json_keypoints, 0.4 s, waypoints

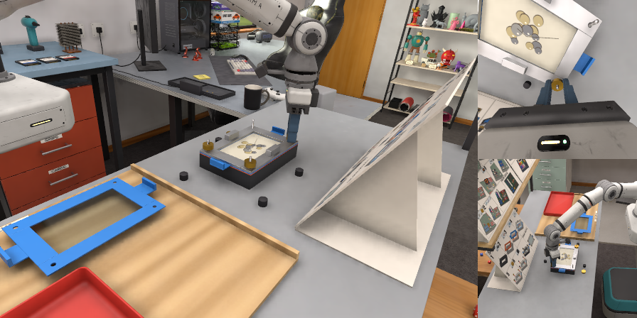R 635 443 60, 0 0 -100, -44 90 0, 22. Base. Camera 881 -238 369, -44 77 -47, 85 52 6
{"arm": {"points": [634.5, 442.7, 180.4, 643.8, 423.7, 60.5, 625.3, 461.5, 60.4]}, "base": [0.0, 0.0, 0.000]}

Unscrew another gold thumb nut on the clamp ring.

{"arm": {"points": [635.7, 443.1, 180.1, 648.0, 417.2, 60.2, 623.3, 468.6, 60.1]}, "base": [0.1, 0.0, 0.000]}
